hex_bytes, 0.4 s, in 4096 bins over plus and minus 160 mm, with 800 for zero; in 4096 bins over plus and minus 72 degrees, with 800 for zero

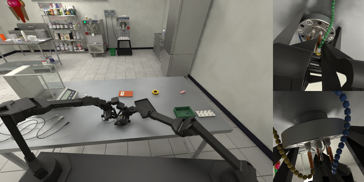R -151 640 524, -80 59 3, -5 -2 -100, 64. L -143 605 526, 54 83 13, -21 -1 98, 8. Camera 663, 0 58 81, 100 0 0

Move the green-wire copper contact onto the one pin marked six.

8008008008008008001EF80580280E800800800EBF
